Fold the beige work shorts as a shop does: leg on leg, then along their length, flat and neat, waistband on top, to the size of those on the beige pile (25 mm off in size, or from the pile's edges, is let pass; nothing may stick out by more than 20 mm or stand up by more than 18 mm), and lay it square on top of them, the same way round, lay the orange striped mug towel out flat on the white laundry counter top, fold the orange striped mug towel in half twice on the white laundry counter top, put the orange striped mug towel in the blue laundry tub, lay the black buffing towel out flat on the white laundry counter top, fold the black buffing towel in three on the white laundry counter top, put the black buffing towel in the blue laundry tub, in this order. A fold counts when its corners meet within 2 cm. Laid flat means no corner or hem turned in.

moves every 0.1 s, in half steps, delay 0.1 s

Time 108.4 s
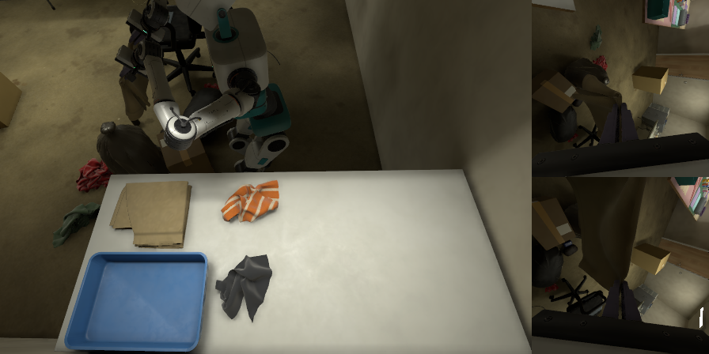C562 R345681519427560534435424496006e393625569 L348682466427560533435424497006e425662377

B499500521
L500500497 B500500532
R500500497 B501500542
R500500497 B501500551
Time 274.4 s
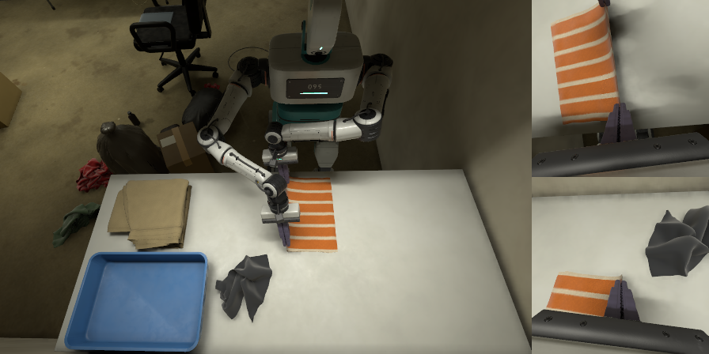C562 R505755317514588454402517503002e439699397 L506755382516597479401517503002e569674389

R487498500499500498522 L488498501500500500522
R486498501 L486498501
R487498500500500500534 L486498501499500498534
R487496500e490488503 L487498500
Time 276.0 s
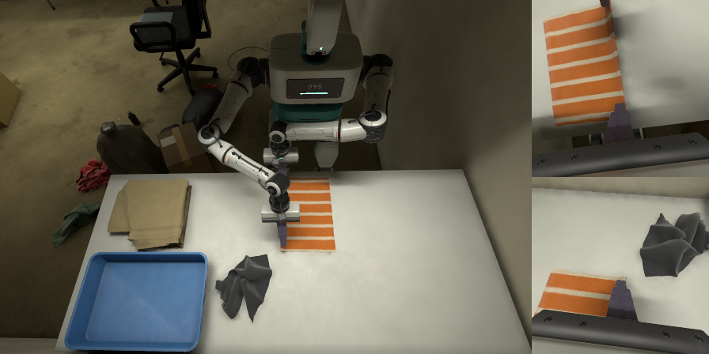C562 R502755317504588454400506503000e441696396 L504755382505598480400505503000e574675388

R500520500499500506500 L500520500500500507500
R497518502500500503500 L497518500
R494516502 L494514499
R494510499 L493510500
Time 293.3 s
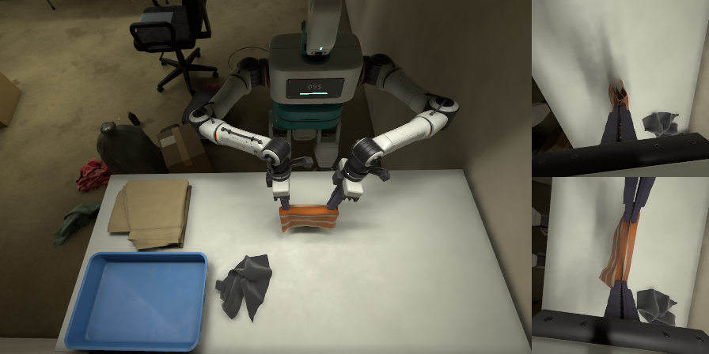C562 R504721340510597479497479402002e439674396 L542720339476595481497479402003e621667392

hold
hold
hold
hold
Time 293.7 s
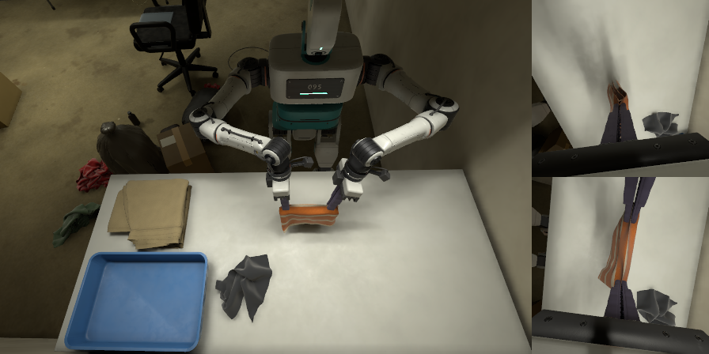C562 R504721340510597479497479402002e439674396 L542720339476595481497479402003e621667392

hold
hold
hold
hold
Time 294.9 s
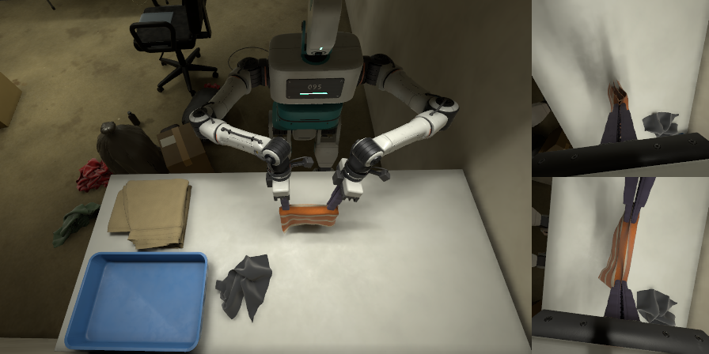C562 R504721340510597479497479402002e439674396 L542720339476595481497479402003e621667392

hold
hold
hold
hold
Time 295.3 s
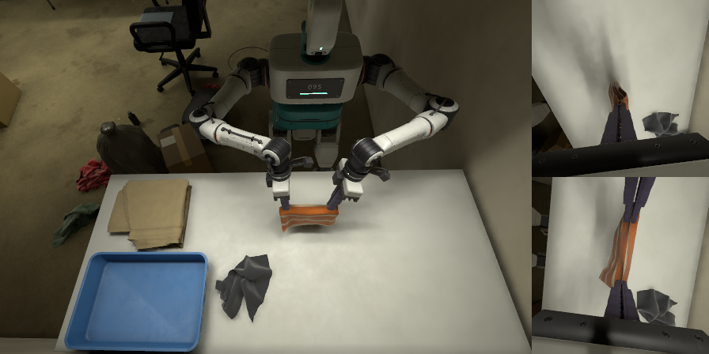C562 R504721340510597479497479402002e439674396 L542720339476595481497479402003e621667392

hold
hold
hold
hold
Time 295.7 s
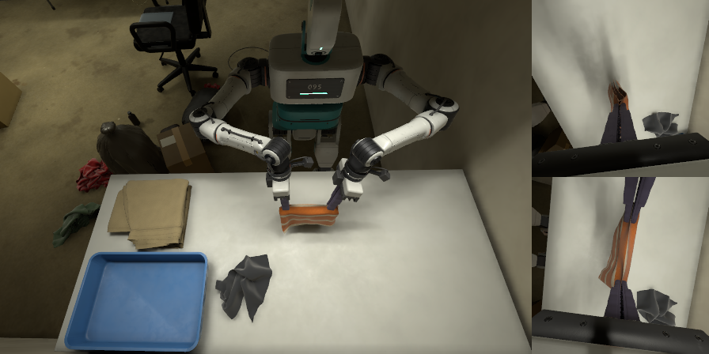C562 R504721340510597479497479402002e439674396 L542720339476595481497479402003e621667392

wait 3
R502498489496502501500 L500498487494502502500
R503494478488504501500 L504496472488504501500
R508492464481506502500 L506494455483506500500
R508492454476508501500 L508492444477508502500
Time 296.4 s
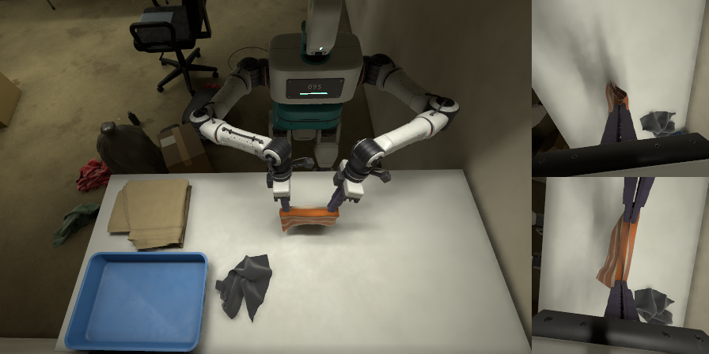C562 R504720337509597475496476403002e439674396 L542720336475594477496475403003e621667392

R509492448474508502500 L509492438474508502500
R509492448474508502500 L508492437474508502500
R509494448474508502500 L508494437474508502500
R509496448474508502500 L509496438472508503500
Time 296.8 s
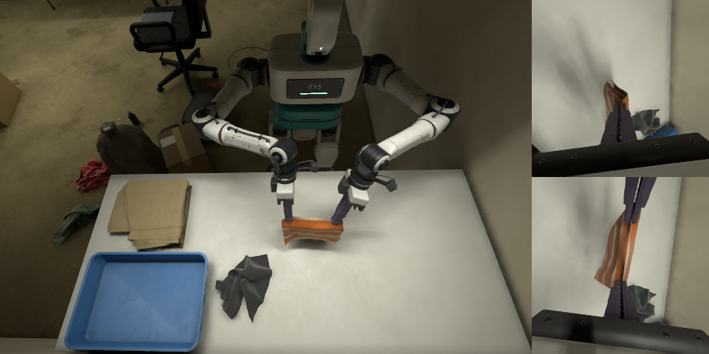C562 R506719328506591460492460409002e441674395 L543718324472589464491461408003e623669392

R508496451475508504500 L509496438474508502500
R508496451475508504500 L507496440475508504500
R507500450475508504500 L505498439476508505500
R508502451476508505500 L507502440476508505500
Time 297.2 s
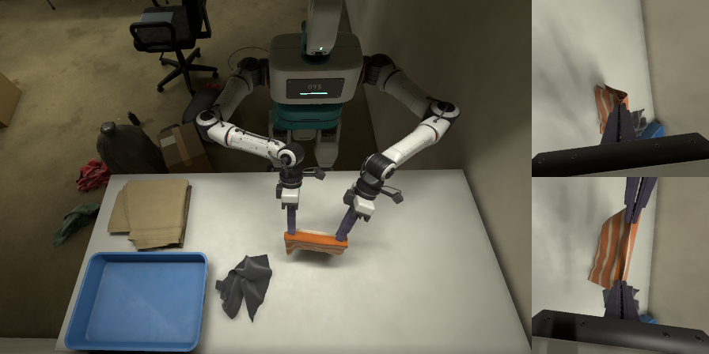C562 R508718315500581441487442420002e445675394 L545717309467579449486442420003e624673392

R508502451476508505500 L507502440476508505500e506516501
R510504450478508504500 L507504440476508505500
R508508451478508504500 L507506440476508505500
R510510453478508504500e533508490 L507510442478508504500
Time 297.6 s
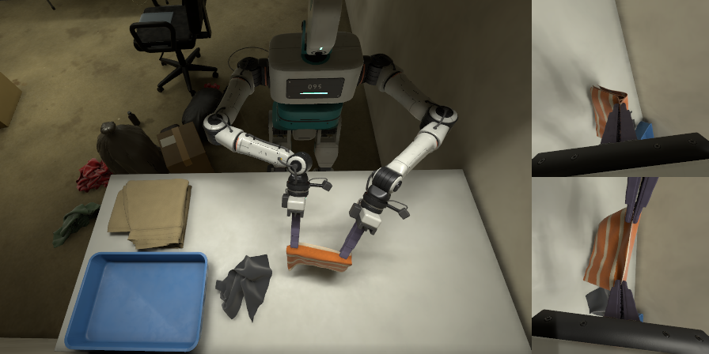C562 R510718304493570429485429432002e451677391 L546718295460568438484429432003e625677391

R508508461481506504500 L505508454482506503500
R504504472487504502500 L503504468487504502500
R500502487493502500500 L502502483492502503500
R500500497
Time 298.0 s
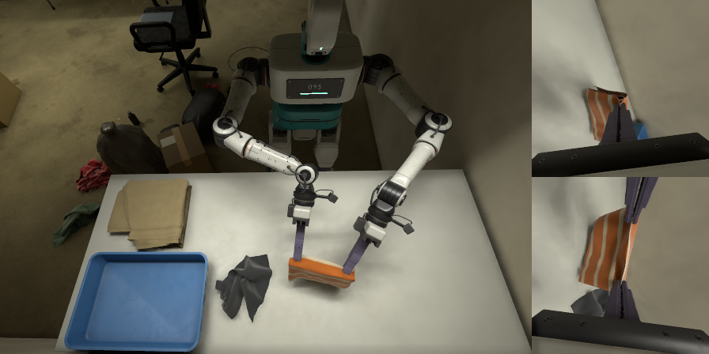C562 R511720295487559421484420443002e457679390 L547720285455558432483420443003e623683390

L502500499
hold
hold
hold
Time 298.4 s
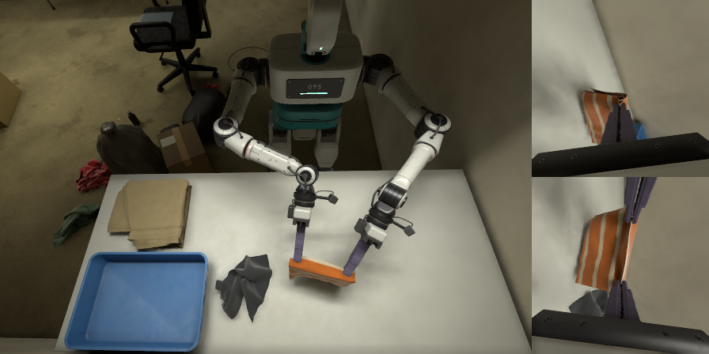C562 R511720295487558420484419444002e457679390 L548720284454557432483419444003e623683390

hold
hold
hold
hold
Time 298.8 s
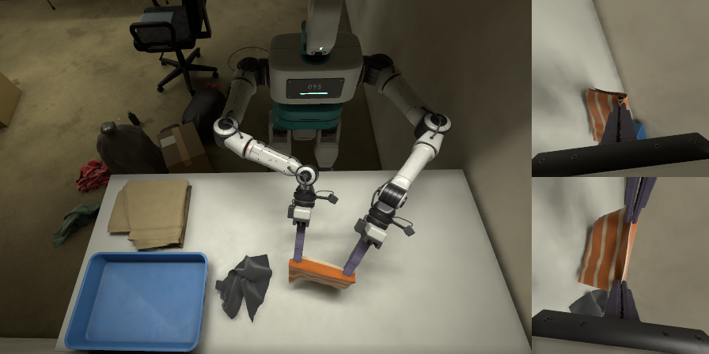C562 R511720295487559420484419443002e457679390 L548720284454557432483419443003e623683390

hold
hold
hold
hold
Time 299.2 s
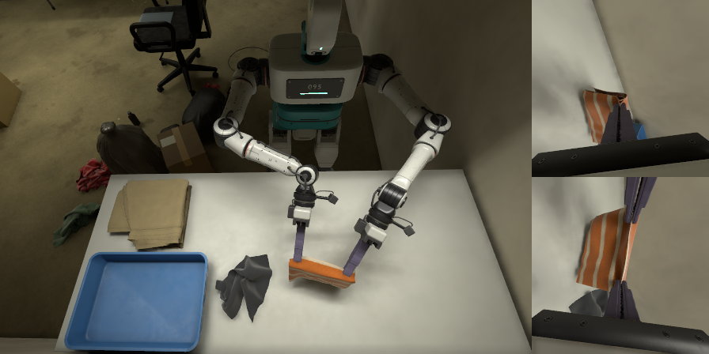C562 R511720295487559420484419443002e457679390 L547720284454557432483419443003e623683390

hold
hold
hold
hold
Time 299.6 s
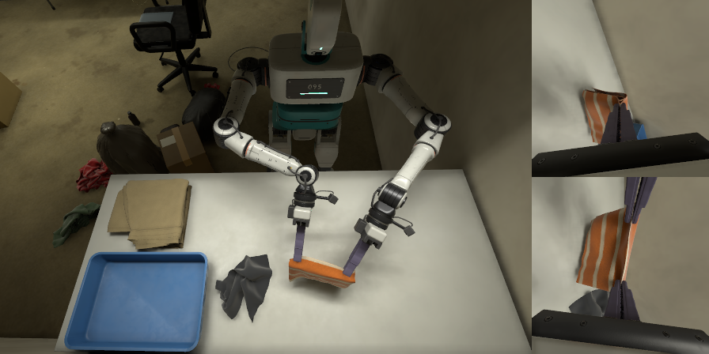C562 R511720295487559420484419443002e457679390 L547720284454557432483419443003e623683390

hold
hold
hold
hold
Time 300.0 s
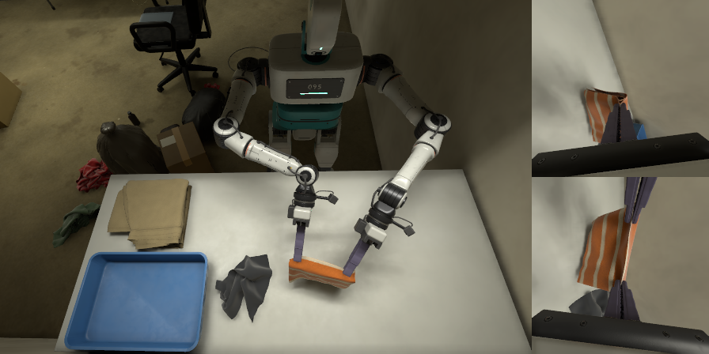C562 R511720295487559420484419443002e457679390 L547720284454557432483419443003e623683390

hold
hold
R501510504498500501500 L501508504497500500500
R503520510494500502500 L502518509496500501500
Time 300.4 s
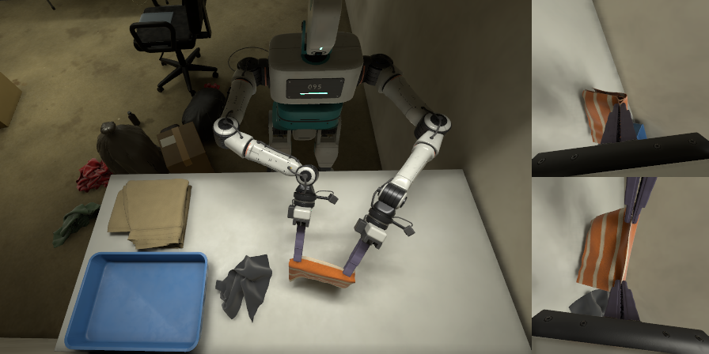C562 R511720295487559420484419443002e457679390 L547720284454557432483419443003e623683390

R505526516491500502500 L505528516492500503500
R506528525492500503500 L506528525491500502500
R508524534494502502500 L511524534494500502500
R510518540496502501500 L511518542497500502500
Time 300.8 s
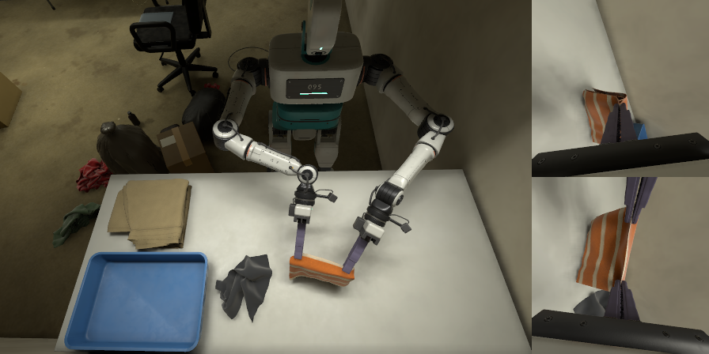C562 R512726299487554417485416447002e455682390 L548725288454553429484416448003e628686393

R511516542496500501500 L512516543496500501500
R512516543 L512516543496500501500
R512520543498500501500 L512518543
R511522542e504504499 L511522542498500501500
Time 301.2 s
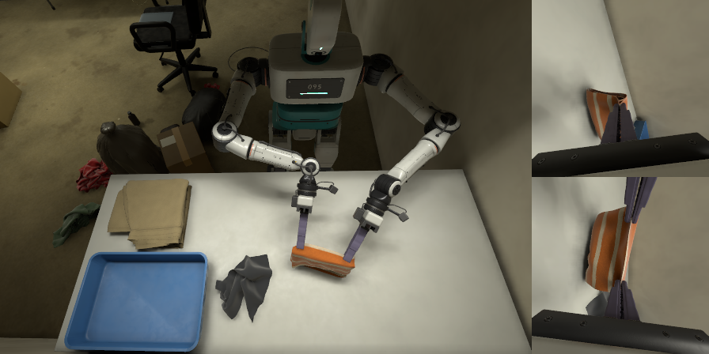C562 R515730308486552415485415450002e454685390 L551729297454550427485414450003e637690398

R512524539498502501500 L512524539
R512524539 L512524539498500501500
R510526537498500501500 L510526537
R510528537 L510528537
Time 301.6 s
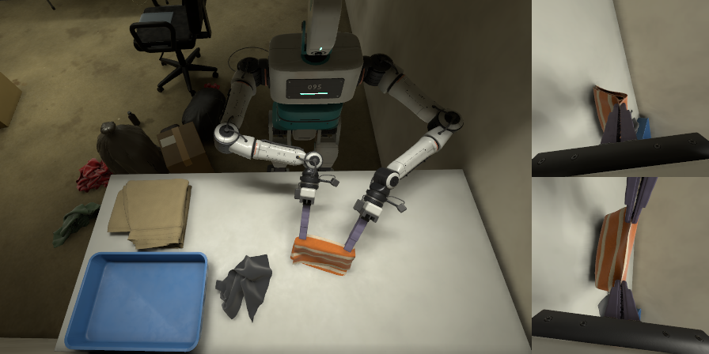C562 R518735317485551415486414451002e455687390 L554734306453549426486414451003e643695404

R509530536 L509530536
R509530536 L509530536
R511532534 L511532534e517514522
R511532534 L511532534e517512522
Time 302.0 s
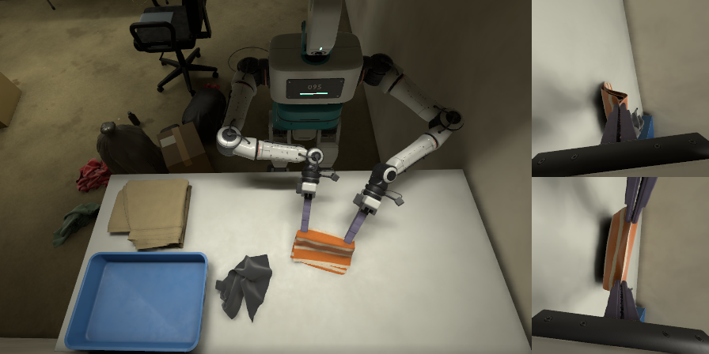C562 R520741325486550415486414452002e457692390 L556741314453549426486414451003e648699409

R509532536 L509532536
R509532536 L509532536
R511530534 L511530534
R510528533 L510528533
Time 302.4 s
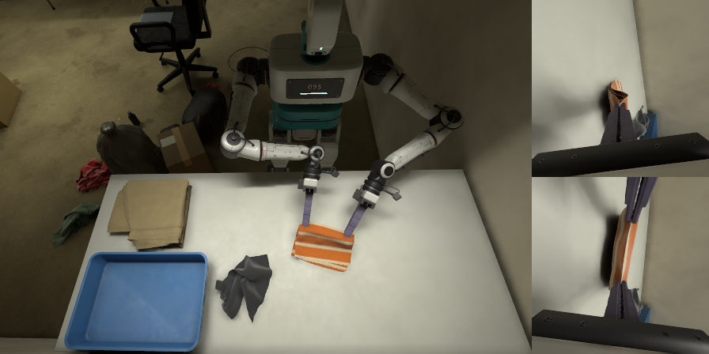C562 R522748333486550415486414452002e459696390 L559748322453549426486414451003e651703414

R506524528 L508524527
R506518521 L506518521
R504510512
hold
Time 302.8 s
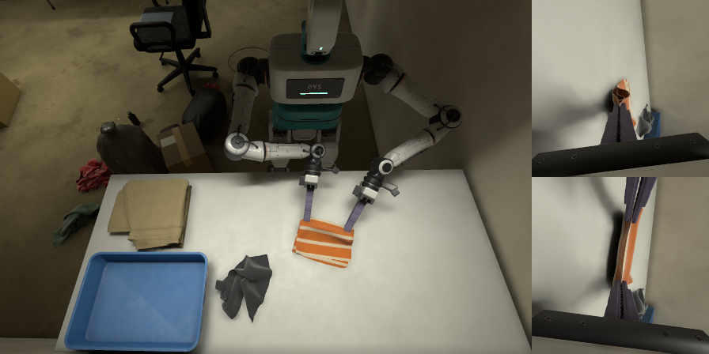C562 R524754339486550415486414452002e462700390 L560753328453549426486414451003e654706419

L500500500
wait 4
R499498498500500500510 L500498497499500498510
R499496498500500500516 L500496497499500498515
R499494498e503488498 L499494498
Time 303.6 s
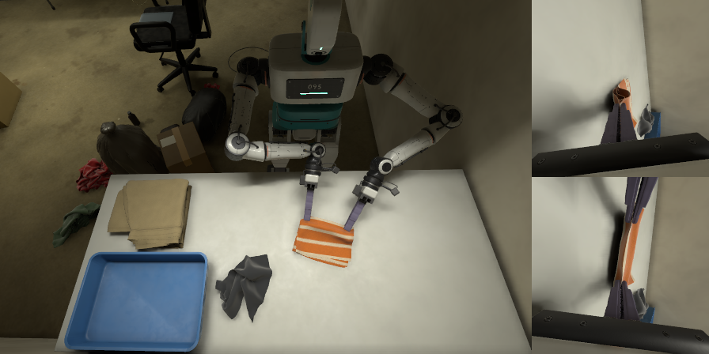C562 R524754339485550415486414452002e462701390 L561753329453549426486414452003e654706419

R500494497e503490498 L499494498
hold
R501500502500500500503 L500498503500500500503
R504494512 L501494512
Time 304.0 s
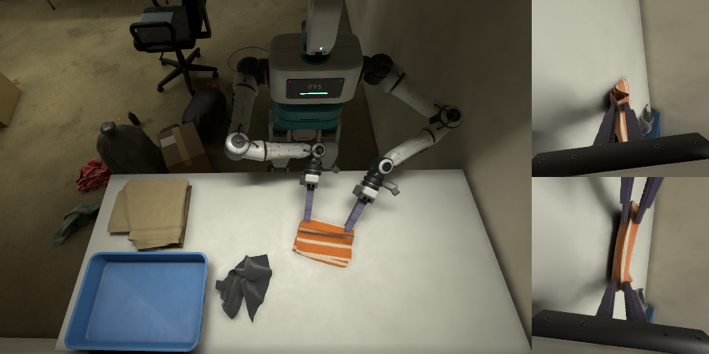C562 R524753339485550415486414452018e462699390 L560752328454549426485414452018e654706418

R507488522502500499506 L507490522503500500507
R507482530504500499500 L510484530504500499500
R507478530506500498505 L509478528506500498504
R506478518513500498500 L505476516513500498500
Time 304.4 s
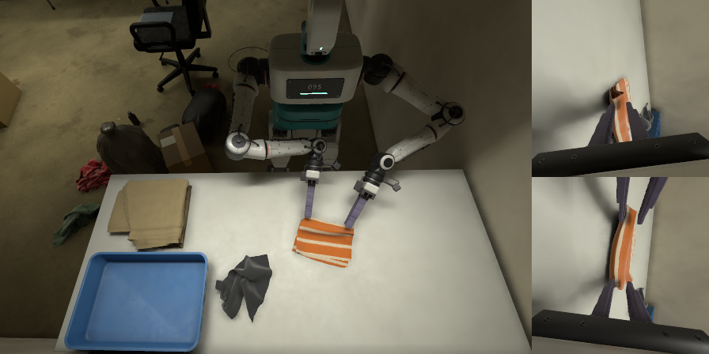C562 R525750343486551415486414450027e462699390 L562750333454550427485414450028e656704421

R501476504521500494504 L502476503521500494504
R498474497525500494500 L501474494524500492500
R495474494525500494504 L498474491527500492504e484452465
R494474489527500492500 L500476490527500492500e481450464
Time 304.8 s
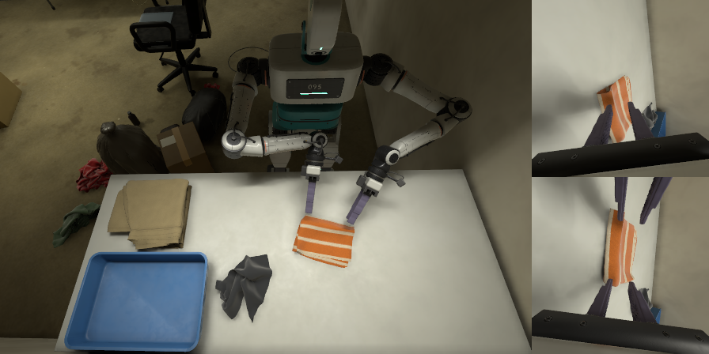C562 R526745345488563424483423439036e460695390 L562744334456561434482422439036e656696418

R495476486527502492504 L499476488527500492504e475462464
R495482486524502492500 L498482487527500492500e474472465
R496486488524500492504 L498488487527500492504
R495492486526498491500 L498494487527500492500
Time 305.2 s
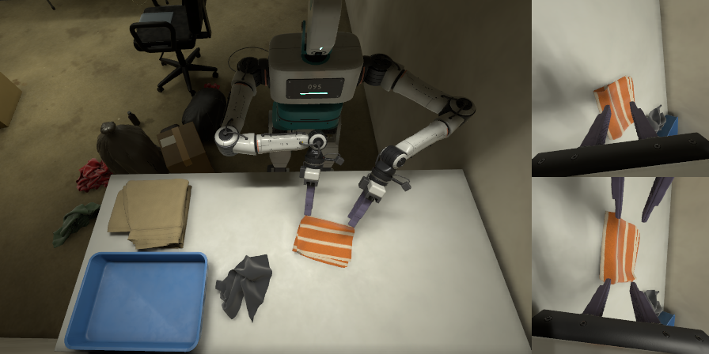C562 R525740343492578438478438425044e456691390 L562739332460576449478438425044e651687410

R495496486526500491504 L496494485525500494504
R495500486525500494500e496490501 L496498485524500492500
R495498484525500494504 L496498485524500492504
R497498482524500492500 L495500484527500492500
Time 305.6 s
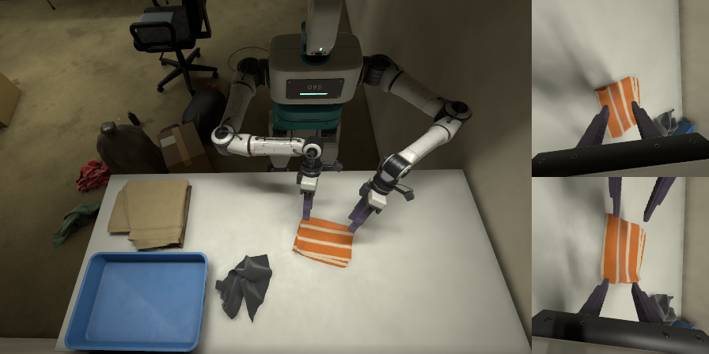C562 R523739340497589455475455414052e454689390 L562738329465587465475455414052e642683402

R496500481524500492504 L494500479527500492504
R494500479525500494500 L493498478524500492500
R493500480524500495500 L494500479522500493500
R495500484519500496500 L495500484518498494500
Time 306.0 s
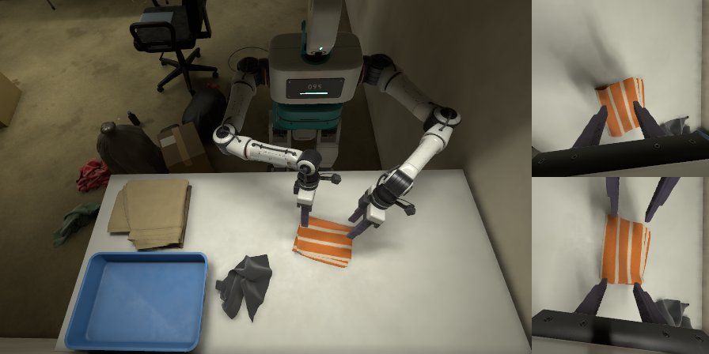C562 R522738336503596473473475407060e456688390 L560738324470594484472475407060e629681393

R496500485514500495500 L496500488514498495500
hold
L500500497502500499503
L502500499
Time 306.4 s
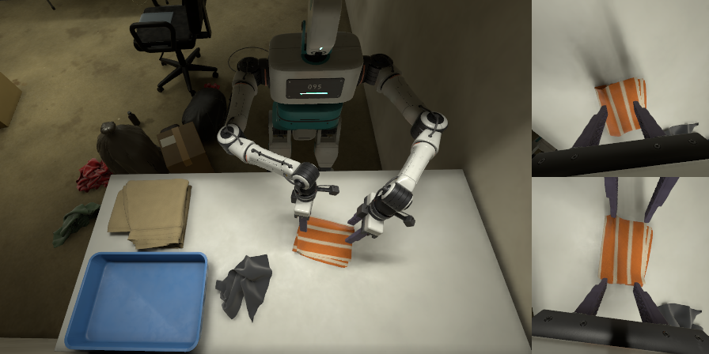C562 R522738333506599484472486405060e460688389 L559738322473596494472486405060e618680389

hold
hold
hold
hold
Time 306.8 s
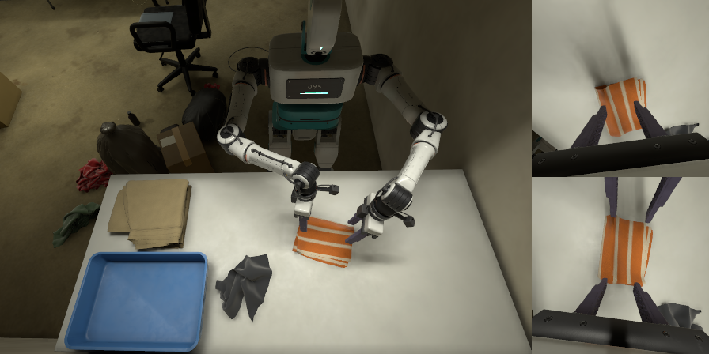C562 R522738333506598483472486405060e460688389 L559738322473596494472487405063e618679389

R499504496503500500500 L501510502
R499508488504500499494 L501522504503500498500
R501512482505500496500 L504534505506500495500
R500516477506500495489 L502540506508500497500
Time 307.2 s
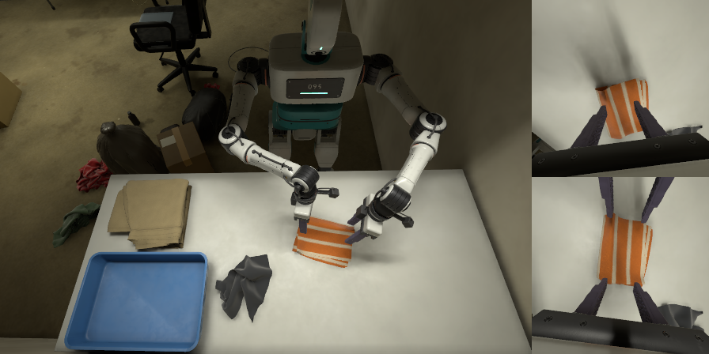C562 R521740331506599486472488405060e461688389 L560741322474597496472488405063e618680388

R500520477508500494500 L503540508508500497500
R500522477506500495484 L505538506506500495500
R500522477506500495500 L502536506506500495500
R500522477508500497494 L502532503508500497500
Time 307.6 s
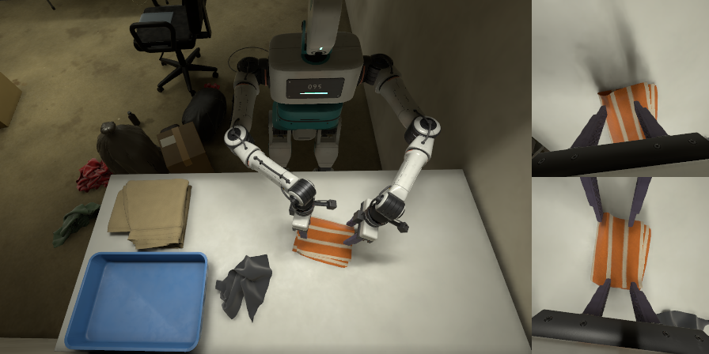C562 R521744326510599492472495404044e466689388 L560750324477597501472495404063e615684387

R500522477506500498500 L502528503506500495500
R502522476503500498494 L501526504505500496500
R499524476 L501522502503500498500
R499526476500500500495 L502520499
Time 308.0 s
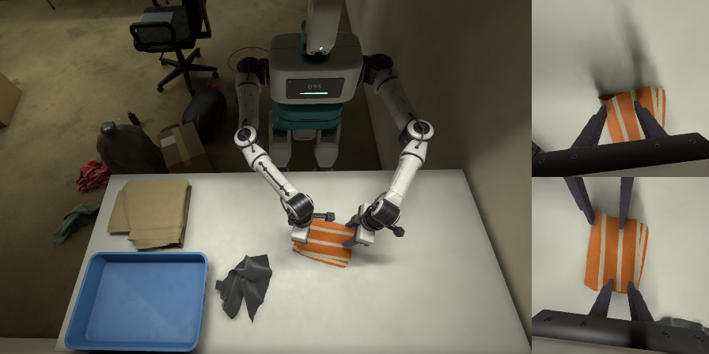C562 R522749321513599496472500404032e474689388 L561756325480598506472500404063e611687386

R500528477 L500518500
R502526479 L500514500
R501516484 L500508500
hold
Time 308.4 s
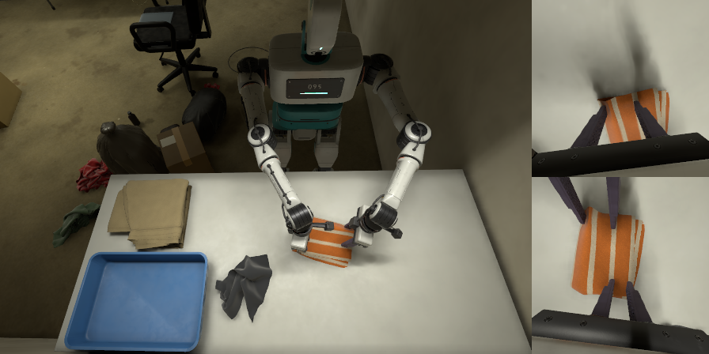C562 R522755316513599497472501404027e485689389 L561760325480598506472500404063e610689386

Re497510502 L500500500500500500497
L500500500500500500509
R500500500e498512504
Re502510503
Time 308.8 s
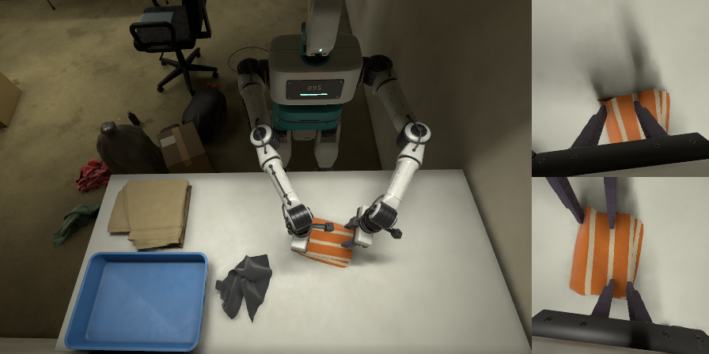C562 R521755316513599496472500404027e488689389 L561760325480598506472500404063e610690386

hold
R499506498500502500497
R498510494e528482507 L500502500
R496512495500500500500e542468509 L500504500
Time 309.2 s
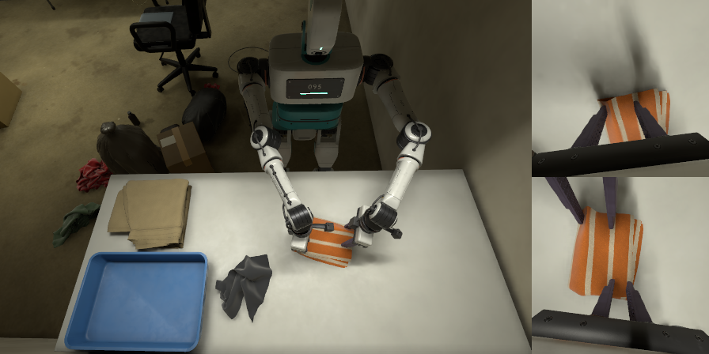C562 R521756316513599496471500404027e488691390 L561760325480598506472500404062e610689386

Re526478505
hold
hold
hold
hold
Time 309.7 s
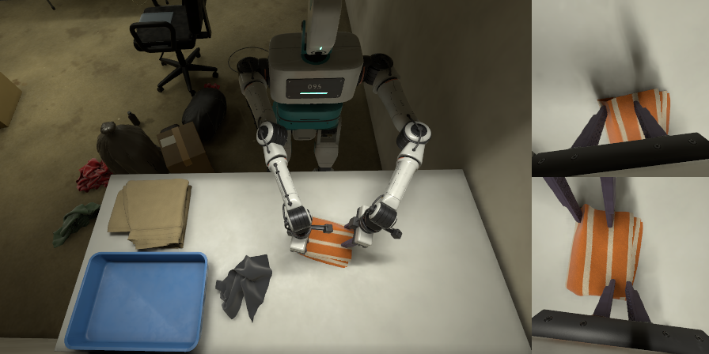C562 R521757315513599496472500404024e494686391 L561760325480598506472500404062e610689386

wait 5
L500504500
hold
hold
L502504499
hold
L500504500
hold
hold
hold
L500506500
L499506498500500500506
L498504497
L498504494500500500512
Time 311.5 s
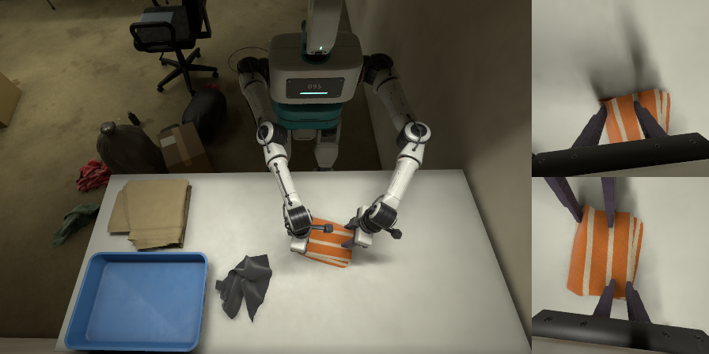C562 R521757315513599496472500404024e494686391 L561760324480598506472500404062e610689386

L495506494
L495504494502500499506
L495504494
L496506495
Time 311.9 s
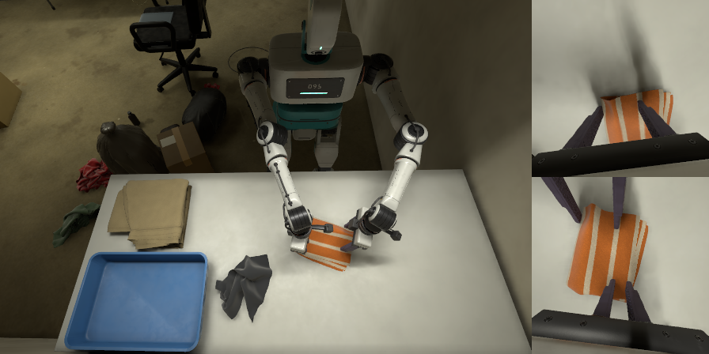C562 R521757315513599496472500404024e494686391 L560760323480598506472500404080e607689386

hold
hold
hold
R502496499500502500497 L500502500501500502496
R503490498e510486503 L500496500
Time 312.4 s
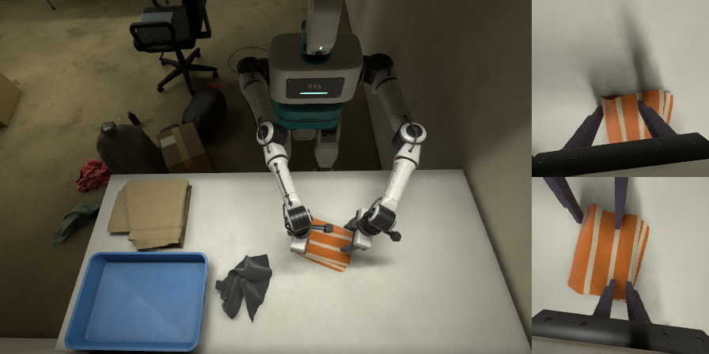C562 R521757315513599496471500404024e494686391 L560760322480598506472500404080e606689386

R506486498500502497500e485508496 L500490500
R504486502499504496500e442554489 L500486500502500499490
R497488512496506495497 L499482496500496500500
R499484518495512494500 L502476493500492503500
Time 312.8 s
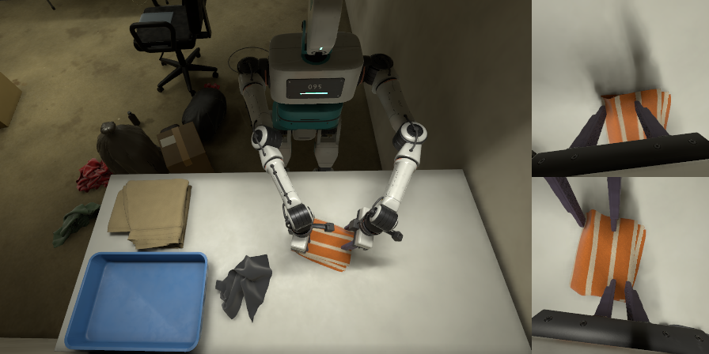C562 R522754315515599495469499405018e489690390 L560758322480598506472500404066e606688386

R504482522493516490500 L506474488499488506492
R511486522490520490500 L507476482499480508500
R514492519488520491495 L506482478500476510492
R520492520488520491500 L508484477500476510500
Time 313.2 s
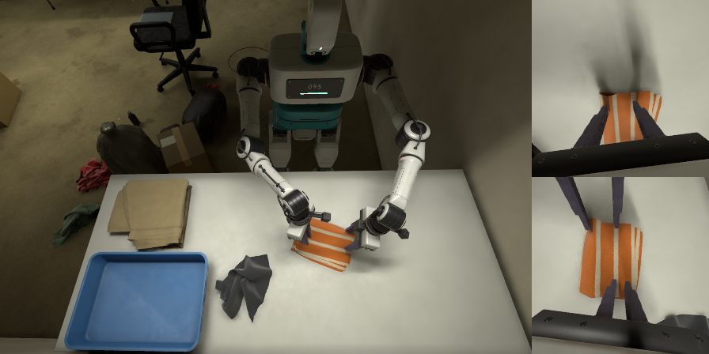C562 R523750320519597485456495410013e474706391 L561753319475597503484499401050e608687386

R524492519489520488500 L506486475497476510491
R527494520489520488500 L505488474497476510500
R530496517490520490496 L504492475500476510492
R531496514490522490500 L502494476500476510500
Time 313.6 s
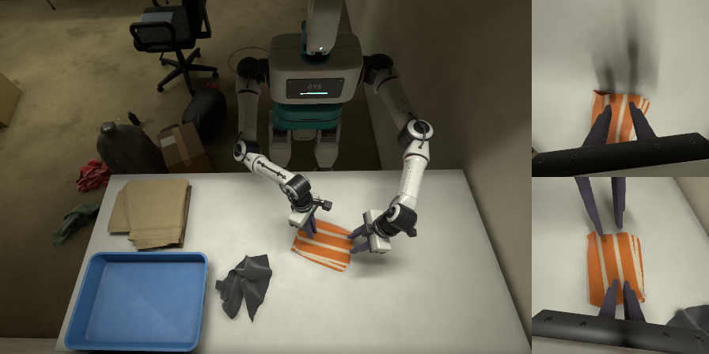C562 R529749324523593472442490419009e469716395 L562750313468595497503497400033e610686386

R531496512489520488500 L500496477499478508493
R536498511489518488500 L499498478498478507500
R543502510492518489500 L494502482498478507494
R553502510492518486500 L490504483498478507500
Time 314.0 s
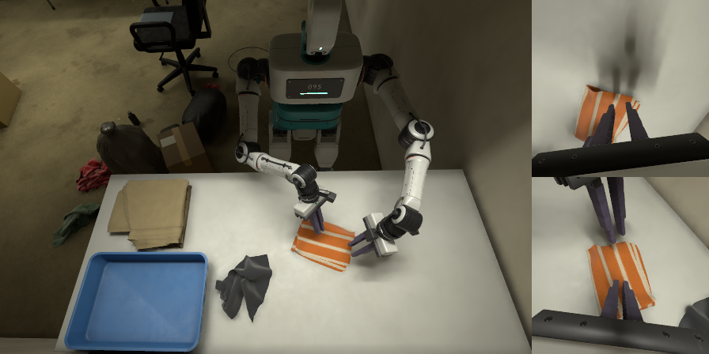C562 R536748327525588461429489430009e470722398 L562749309463592490520498402020e611687386

R559502509492518486503 L485504484499478506494
R563504508492516486503 L482506483499476506500
R562508506490516487491 L481508484499478506495
R559510506489518486500 L483510488500478507500
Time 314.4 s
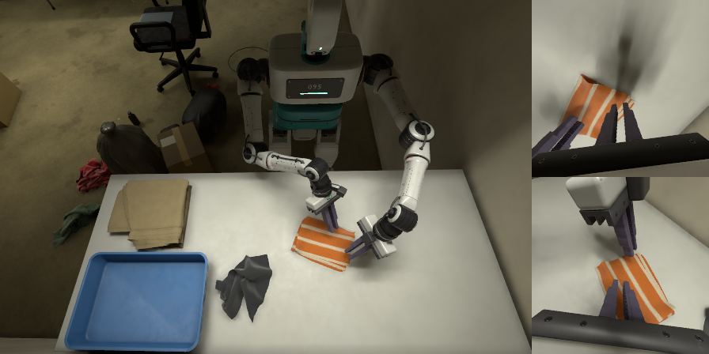C562 R548749328528584453421493440012e476727401 L559750305461591484535498406014e612688387

R551508504491518484500 L484510489500478507493
R540510503492516486500 L490512490499478506500
R528518501492514489500 L492518493498482504500
R517528500494510492500 L498526497500488503500
